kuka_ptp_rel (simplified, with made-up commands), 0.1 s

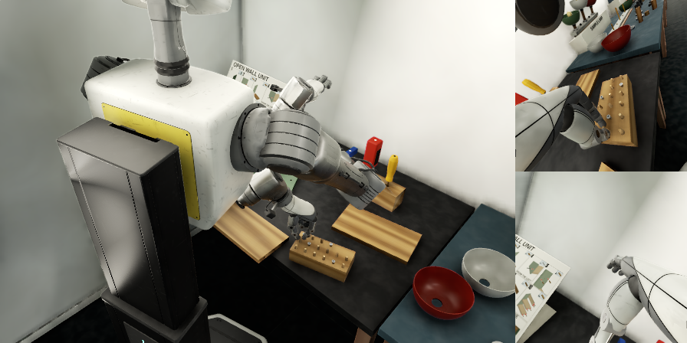R joints 41 22 -51 107 -8 -81 76, 696 -28 1059, 43 16 -89, 90 -13 41, 104, tips 6 -36 117, 25 138 116, 7 138 116, -12 139 112. L joints 59 9 -110 110 8 -64 81, 320 -192 822, 0 0 -100, -52 86 0, 0, tips 17 -40 134, 17 -61 135, 7 -47 74, -11 -45 66. Torso joints 822. Base. Camera -492 -500 1736, 69 39 -61, 50 -87 0

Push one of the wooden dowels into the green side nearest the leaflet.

R: PTP_REL {A1 0.29, A2 0.07, A3 0.53, A4 0.72, A5 0.05, A6 -0.21, A7 0.09}
L: PTP_REL {A1 1.24, A2 0.78, A3 0.56, A4 1.41, A5 0.98, A6 -0.26, A7 0.03}
